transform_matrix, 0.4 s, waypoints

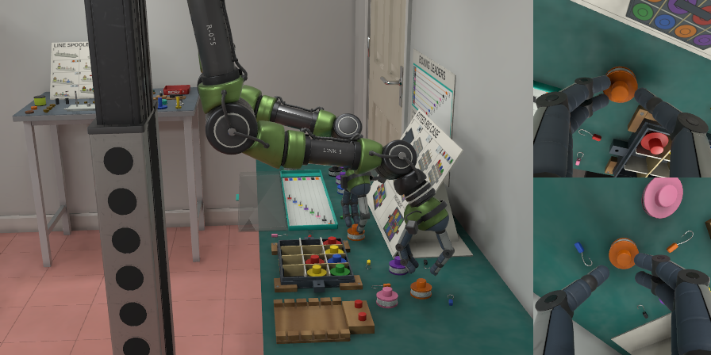R 521 -235 68, 0 0 -100, -86 50 0, 28, tips 0 -23 145, 12 22 147, -12 22 146. L 425 76 40, 0 0 -100, 25 -97 0, 28, tips 0 23 146, 12 -21 147, -12 -22 146. Base. Camera 172 -1568 721, 2 95 -32, 100 -3 -3
right matrix: -0.504 -0.864 -0.001 0.521 -0.864 0.504 0.001 -0.235 0.000 0.002 -1.000 0.068; gripper: 0.028; thumb: 0.000 -0.023 0.145; index: 0.012 0.022 0.147; middle: -0.012 0.022 0.146
left matrix: 0.967 0.254 0.000 0.425 0.254 -0.967 0.002 0.076 0.000 -0.002 -1.000 0.040; gripper: 0.028; thumb: 0.000 0.023 0.146; index: 0.012 -0.021 0.147; middle: -0.012 -0.022 0.146
base: 0.000 0.000 0.000

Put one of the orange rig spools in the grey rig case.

right matrix: -0.504 -0.864 -0.002 0.520 -0.864 0.504 0.002 -0.235 -0.001 0.002 -1.000 0.068
left matrix: 0.967 0.254 0.000 0.425 0.254 -0.967 0.001 0.076 0.000 -0.001 -1.000 0.039; gripper: 0.012; thumb: 0.000 0.014 0.146; index: 0.012 -0.012 0.147; middle: -0.012 -0.015 0.146
base: 0.000 0.000 0.001
